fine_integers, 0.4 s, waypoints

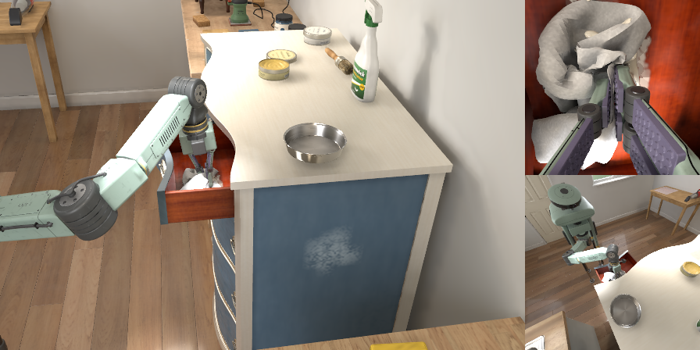R 775 94 1006, 14 0 -99, 99 0 14, 3. Camera 719 -1046 1780, 15 82 -56, 99 -16 2
77499,9398,100573,21535,21497,1471,307

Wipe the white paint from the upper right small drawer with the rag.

77506,9391,100512,21535,21502,1458,545
